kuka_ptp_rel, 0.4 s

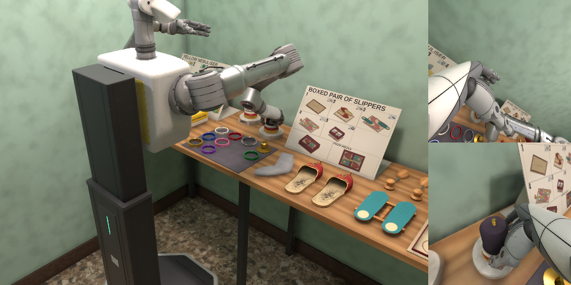R joints 93 25 -111 80 -131 64 -17, 727 -41 72, 43 32 -84, 57 -82 -2, 43, tips 12 9 134, 17 87 136, 7 49 68, -11 47 60. L joints 28 57 20 127 -99 68 -83, 508 214 514, 25 -96 -16, -95 -27 13, 104, tips 9 10 133, 25 -112 135, 6 -113 135, -11 -113 131. Torso joints 747. Base. Camera -659 -992 857, 63 61 -47, 69 -72 -1

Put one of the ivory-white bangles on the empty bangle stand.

R: PTP_REL {A1 0.24, A2 0.78, A3 -0.25, A4 1.93, A5 -0.50, A6 0.56, A7 1.10}
R: GRIP(45.2)
R: SET_thumb({thumb_x 0.0, thumb_y -10.1, thumb_z -0.1})
R: SET_index({index_x -1.0, index_y 11.1, index_z 0.3})
